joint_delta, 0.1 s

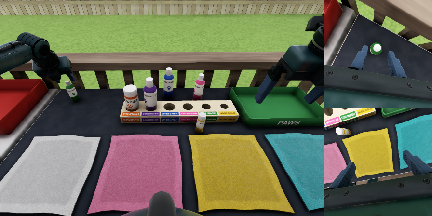R joints 81 63 -52 117 92 -113 52, 405 -293 253, 18 0 -98, -1 -100 0, 110. L joints 88 44 -88 59 71 -62 34, 686 408 132, 51 14 -85, 26 -96 0, 46. Torso joints 347. Base. Head 0 42. Camera 113 0 482, 74 0 -67, 0 -100 0

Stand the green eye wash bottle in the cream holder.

L490489502476502512489500 B500500500 E499501
